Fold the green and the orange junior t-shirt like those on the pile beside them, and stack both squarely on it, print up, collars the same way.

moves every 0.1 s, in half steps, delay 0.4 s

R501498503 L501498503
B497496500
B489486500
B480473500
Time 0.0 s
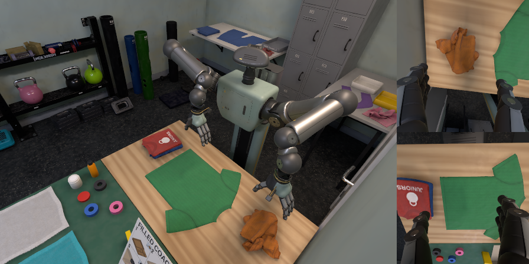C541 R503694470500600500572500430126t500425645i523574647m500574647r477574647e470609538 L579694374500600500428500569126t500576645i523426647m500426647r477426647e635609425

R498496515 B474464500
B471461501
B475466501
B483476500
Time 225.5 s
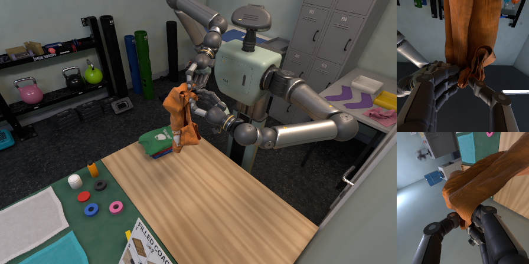C541 R495607442463547420551582525000t500495644i523498645m500512650r477494643e476553553 L500614431427485567433501426017t500518645i523484647m500484647r477484647e632622406

Lt500495500i500506500m500505500r500506500
Lt500495500i500506500m500505500r500506500
Lt500495500i500506500m500506500r500506500
Lt500494499i500505499m500507499r500505499
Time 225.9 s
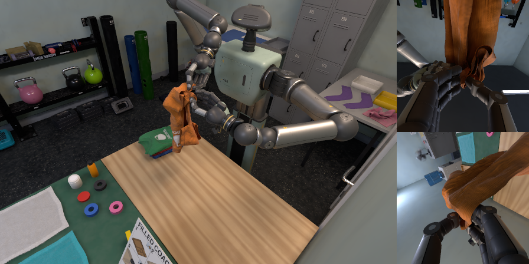C541 R495607442463547420551582525000t500495644i523498645m500512650r477494643e476553553 L500614431427485567433501426006t500513645i523491647m500489647r477491647e632622406

Lt500493499m500508498
Lt500494497i500503498m500506497r500503498
Lt500488494i500505498m500510496r500505498
Lt500483491i500508497m500513494r500508497
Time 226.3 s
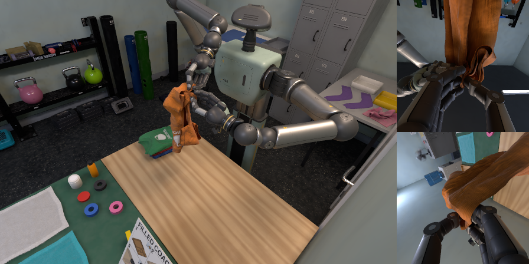C541 R495607442463547420551582525000t500495644i523498645m500512650r477494643e476553553 L500614431427485567433501426001t500510646i523497647m500491648r477498647e632622406

Lt500483491
hold
hold
hold
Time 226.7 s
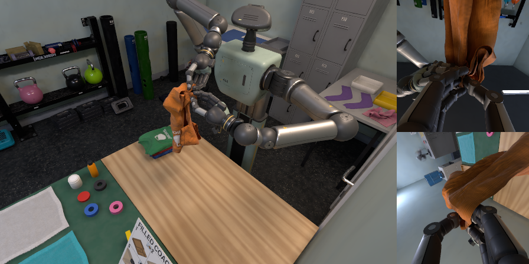C541 R495607442463547420551582525000t500495644i523498645m500512650r477494643e476553553 L500614431427485567433501426000t500508645i523503645m500490649r477504645e632622406

hold
hold
Lt500487494
hold
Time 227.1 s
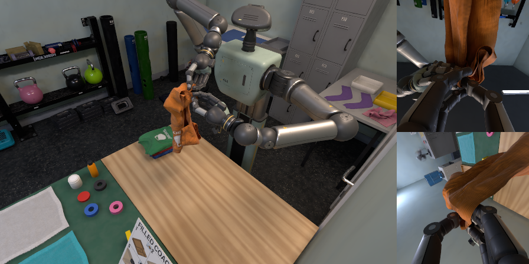C541 R495607442463547420551582525000t500495644i523498645m500512650r477494643e476553553 L500614431427485567433501426000t500504644i523508643m500488649r477508643e632622406

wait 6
R499498506499498497500 L504496500
R498498508500498493500 L512496496497498498500
R495500511502496489500 L519496488495498497500
R495498511502496485500 L524496484496498495500
R493498512502496485500 L525496482496496495500
R492500514502496485500 L527496484496496495500
R492500514502496485500 L529496480496496495500m500518493
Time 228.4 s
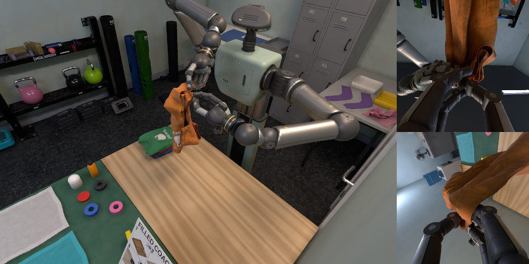C541 R495607442466548419553581526000t500495644i523498645m500512650r477494643e472555555 L502614430426487566433500426000t500504644i523508643m500487649r477508643e634622407

R489498514503496483500 L530494478495496497500
R488498516503496483500e473520525 L530496478493496496500
R487500518502496485500 L531496477494496494500
R493500515501496484500m500481492 L528494482493496493500m500520492
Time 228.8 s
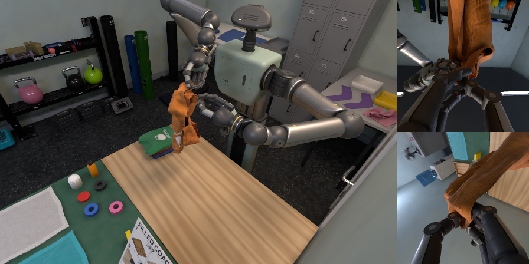C541 R494607444475553419561573529000t500496643i523498645m500512650r477494643e466559559 L507613426424491565435501424000t500502643i523508643m500486650r477508643e640621409

R493500512502496485500 L526494485491496492500
R493500512502496485500 L526494485491496492500
R493500512502496485500 L526496485491496492500
R493500512503494483500 L526494485491496492500
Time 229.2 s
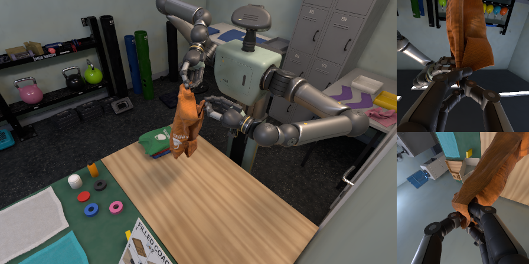C541 R492608446484557419569565533000t500497643i523496644m500512650r477494643e460564565 L513613421422497563437500422000t500501643i523508643m500485651r477508643e646621412

R492500514502494482500 L526494485491496492500
R492500514501496484500 L525494487493496493500
R492500514502496485500 L525494487493494493500
R494500513502496485500 L526494485491494492500
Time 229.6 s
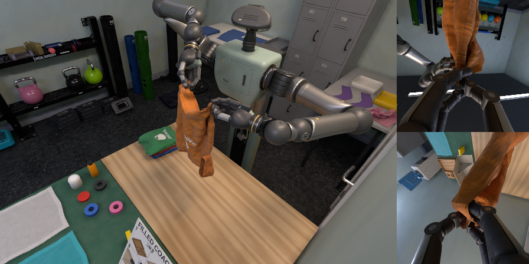C541 R491608448494560420575556536000t500497643i523496644m500512650r477494643e454569569 L519612416420506560440498420000t500501643i523508643m500485651r477508643e650620415

R494502513503496483500 L528494485491496492500
R492502514503496483500 L527492486491496492500
R491500515501494484500 L525494487491496492500
R491500515501494484500 L525494487491496492500
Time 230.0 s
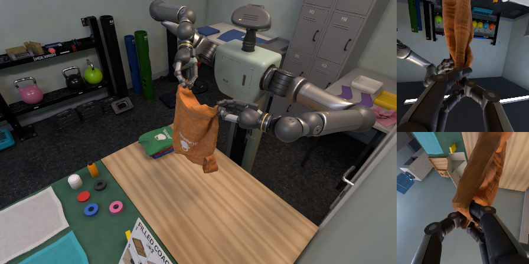C541 R489609450504561421580545540000t500497643i523496643m500512650r477494643e450574573 L524612412418513556443497418000t500501643i523508643m500485651r477508643e653620417

R492502514502496485500 L526494488491494492500
R493502512503496488500 L523494489491496492500
R494500510503496488500 L521494489493496493500
R495500509502498489500 L516496493496498495500
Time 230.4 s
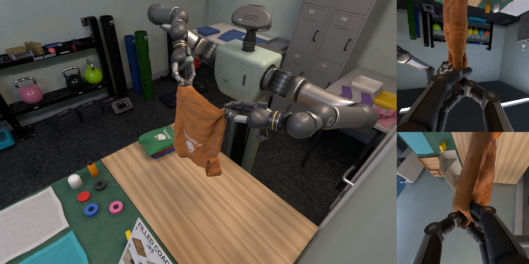C541 R488609452515561422583535543000t500497643i523496643m500512650r477494643e446580577 L530611408418522552445494416000t500501643i523508643m500485651r477508643e655619418

R495500509500500493500 L512496496497498498500
L506496501497500498500
hold
hold
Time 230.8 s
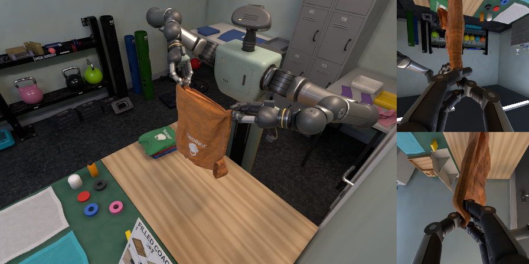C541 R487610454523561424585525546000t500497643i523496643m500512650r477494643e444584579 L535610405417529548448492415000t500501643i523508643m500485651r477508643e656619419

hold
hold
L501498503
hold
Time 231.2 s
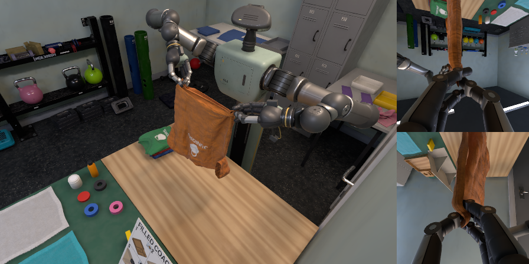C541 R486610455525560424585523546000t500497643i523496643m500512650r477494643e444584579 L536610404418530548448492415000t500501643i523508643m500485651r477508643e656618419

hold
hold
hold
hold
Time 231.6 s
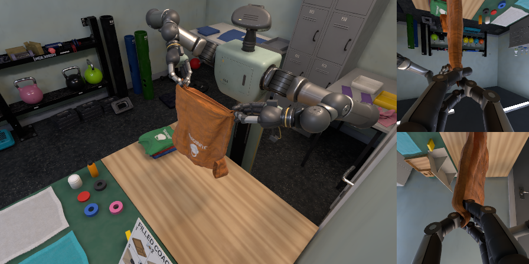C541 R486610454524561424585523546000t500497643i523496643m500512650r477494643e444584579 L536610404418531548448492415000t500501643i523508643m500485651r477508643e656618419

hold
hold
hold
hold
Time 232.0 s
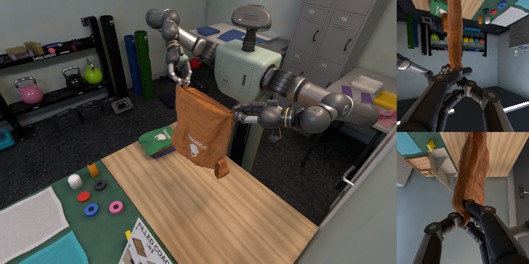C541 R486610455524561424585524546000t500497643i523496643m500512650r477494643e444584579 L536610404418531548448492415000t500501643i523508643m500485651r477508643e656618419

hold
hold
hold
hold
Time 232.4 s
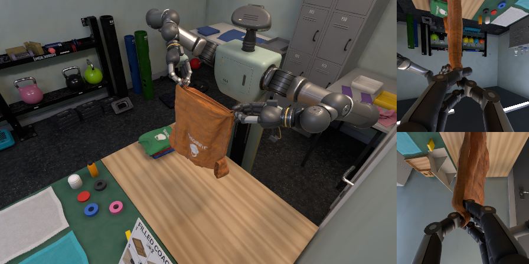C541 R486610455524561424585524546000t500497643i523496643m500512650r477494643e444584579 L536610404418531548448492415000t500501643i523508643m500485651r477508643e656618419

hold
hold
hold
hold
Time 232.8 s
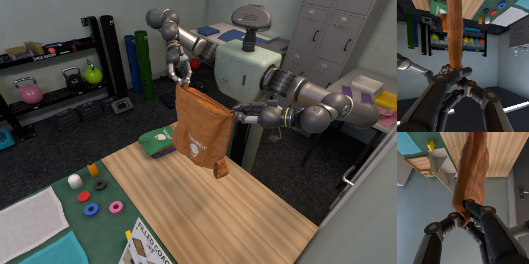C541 R486610455524561424585524546000t500497643i523496643m500512650r477494643e444584579 L536610404418531548448492415000t500501643i523508643m500485651r477508643e656618419

hold
hold
hold
hold
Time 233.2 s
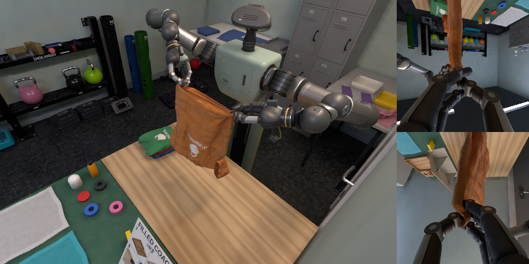C541 R486610455524561424585524546000t500497643i523496643m500512650r477494643e444584579 L536610404418531548448492415000t500501643i523508643m500485651r477508643e656618419

hold
hold
hold
hold
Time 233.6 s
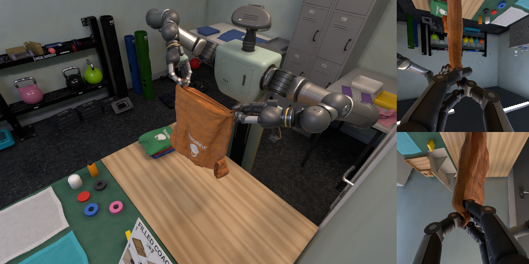C541 R486610455524561424585524546000t500497643i523496643m500512650r477494643e444584579 L536610404418531548448492415000t500501643i523508643m500485651r477508643e656618419

hold
hold
hold
hold
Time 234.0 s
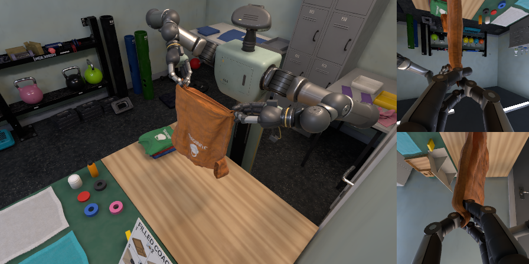C541 R486610455524561424585524546000t500497643i523496643m500512650r477494643e444584579 L536610404418531548448492415000t500501643i523508643m500485651r477508643e656618419

hold
hold
R506502506 L506502506497498498500
R514508508 L512506507495496497500
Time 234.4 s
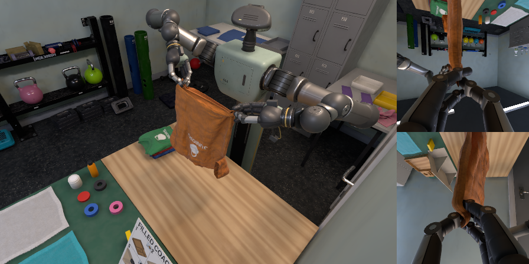C541 R486610455524561424585524546000t500497643i523496643m500512650r477494643e444584579 L536610404418531548448492415000t500501643i523508643m500485651r477508643e656618419

R523512512498500499500 L521510511491496495500
R528516512e501500503 L526514511490496494500
R529518513 L527516514488496493500
R528516512498500499500 L527516514489496491500
R529518513 L528518512489496491500
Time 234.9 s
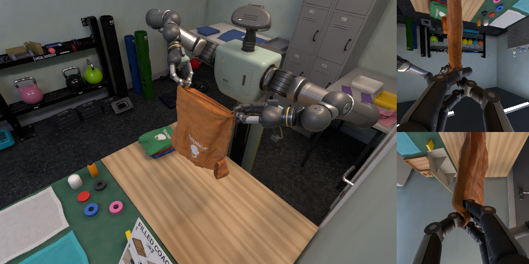C541 R489612455525560424586523546000t500497643i523496643m500512650r477494643e444585579 L539612405417534545450490414000t500501643i523508643m500485651r477508643e658619420

R528518512499500497500 L526516511489496491500
R529518511 L527516514487494490500
R530518512498500499500 L527516514486496492500
R529518513 L527516514488496493500
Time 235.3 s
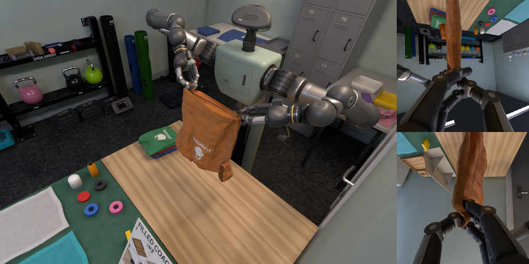C541 R495616457525559423586523546000t500497643i523496643m500512650r477494643e444585579 L545616407418542539452486414000t500501643i523508643m500485651r477508643e661621422

R529518513498500499500 L527516514489496491500
R526516511 L523514512491496492500
R520514510498500499500 L520512510491496495500
R515510509 L515508509491498495500
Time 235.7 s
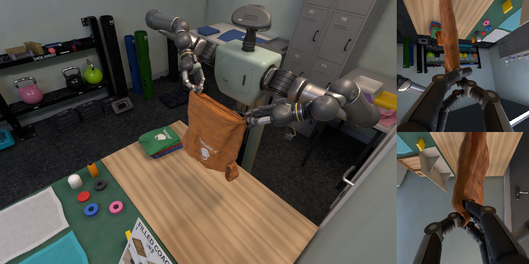C541 R502621459525558423586523546000t500497643i523495643m500512650r477494643e443585578 L551621409420550532454481413000t500501643i523508643m500485651r477508643e664623425

R511506509 L511504509
R506502506
L502500504498498499500
hold
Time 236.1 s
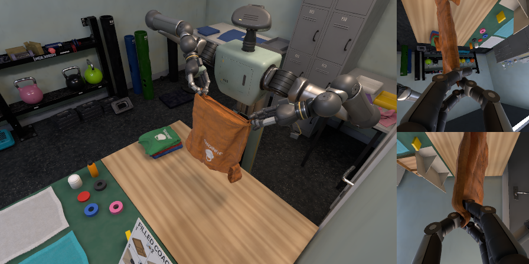C541 R507624460526557422586523545000t500497643i523495643m500512650r477494643e443585577 L555624410421556526455477414000t500501643i523508643m500485651r477508643e666625427

hold
L500498504
hold
hold
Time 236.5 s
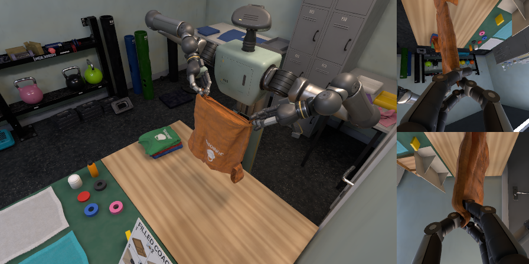C541 R507624460526557422586523545000t500497643i523495643m500512650r477494643e443585576 L556624411422557525456476414000t500501643i523508643m500485651r477508643e666625427

R499498506
hold
hold
hold
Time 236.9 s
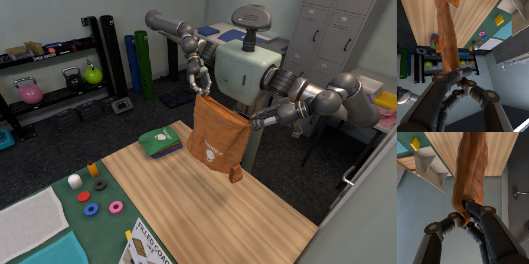C541 R507624460526557422586523545000t500497643i523495643m500512650r477494643e443585576 L556624411422557525455476414000t500501643i523508643m500485651r477508643e666625427

B498500500
B490500500
B478500500
L506494509500500500500 B466500500
